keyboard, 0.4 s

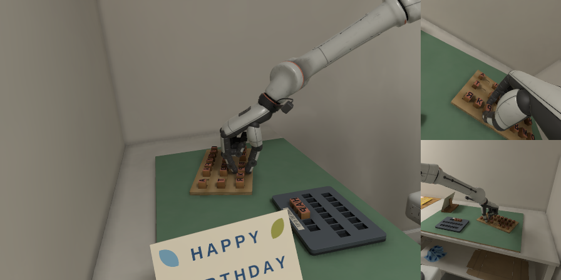R 55 384 814, -4 100 1, -99 -4 14, 6, tips 21 45 177, 23 83 178, 9 62 105, -14 57 93, -30 56 84. Base. Camera 431, -3 34 94, 100 9 0

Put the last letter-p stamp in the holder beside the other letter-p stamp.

> d4 r26 s7 i1 q1 x6 thumb 1 10 -3 index 2 -10 -4 middle 0 0 -5 ring 0 0 -5 little 1 1 -3
